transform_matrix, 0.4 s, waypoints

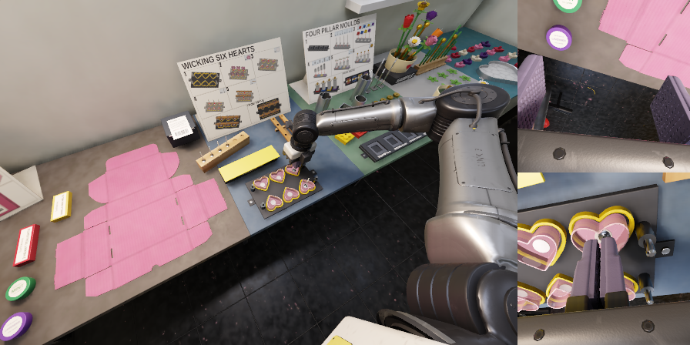R 446 -387 840, 0 0 -100, -17 -99 0, 1. L 620 407 1043, 0 0 -100, 0 -100 0, 94. Camera 215 -42 1398, 42 -32 -85, -61 -79 0
right matrix: 0.985 -0.172 -0.004 0.446 -0.172 -0.985 -0.001 -0.387 -0.003 0.001 -1.000 0.840; gripper: 0.001
left matrix: 1.000 0.001 0.000 0.620 0.001 -1.000 0.000 0.407 0.000 0.000 -1.000 1.043; gripper: 0.094

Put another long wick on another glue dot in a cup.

right matrix: 0.985 -0.172 -0.004 0.446 -0.172 -0.985 -0.001 -0.387 -0.003 0.001 -1.000 0.839; gripper: 0.020
